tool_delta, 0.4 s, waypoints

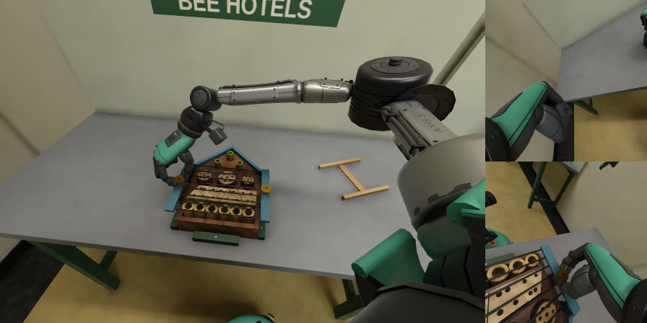R -153 396 338, 0 100 0, -88 0 -48, 19, tips 14 27 124, 24 61 125, 6 60 126, -10 41 58, -21 40 52. L -471 237 79, 0 100 0, 32 0 -95, 0, tips 22 -44 80, 17 -48 125, 6 -43 74, -10 -41 66, -22 -39 60. Base. Head -28 39. Camera 509, 3 69 72, 100 -5 0

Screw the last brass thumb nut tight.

R500498500500500571485t502518495i498490497m500488494r499503498l500501499 L501500500500500500500t500500500i500500500m500500501r500500500l500500501 B500500500 E500500
